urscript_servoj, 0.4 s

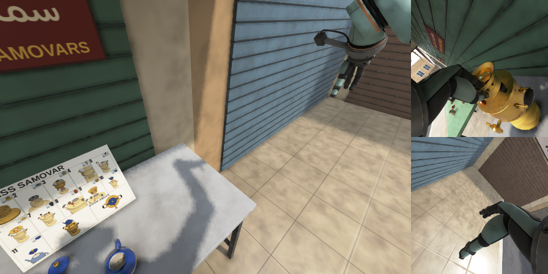R joints 124 80 -104 82 -136 114 -138, 520 -438 577, 0 0 -100, 50 -87 1, 81, tips 13 -10 103, 18 89 104, 3 90 105. L joints -10 62 25 99 48 -117 117, 292 716 308, 0 32 -95, 5 -95 -32, 0, tips 13 -30 104, 21 -42 106, 5 -44 105. Torso joints 319. Base. Camera 109 -8 744, 80 -9 -60, -10 -99 1
servoj([2.1649, 1.3989, -1.8172, 1.4371, -2.3820, 1.9923, -2.4096]) # right
rq_move(0) # right
set_thumb([0.013, -0.010, 0.103]) # right
set_index([0.018, 0.089, 0.104]) # right
set_middle([0.003, 0.090, 0.105]) # right
servoj([-0.1718, 1.0905, 0.4334, 1.7337, 0.8407, -2.0418, 2.0438]) # left
rq_move(254) # left
set_thumb([0.013, -0.030, 0.104]) # left
set_index([0.021, -0.042, 0.106]) # left
set_middle([0.005, -0.044, 0.105]) # left
set_torso([0.319])
set_base([0.000, 0.000, 0.0000])

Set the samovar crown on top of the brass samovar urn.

servoj([-0.1352, 1.1596, 0.4132, 1.4685, 0.7731, -1.8630, 1.9712]) # left
rq_move(255) # left
set_thumb([0.019, -0.046, 0.099]) # left
set_index([0.017, -0.032, 0.102]) # left
set_middle([0.005, -0.040, 0.102]) # left
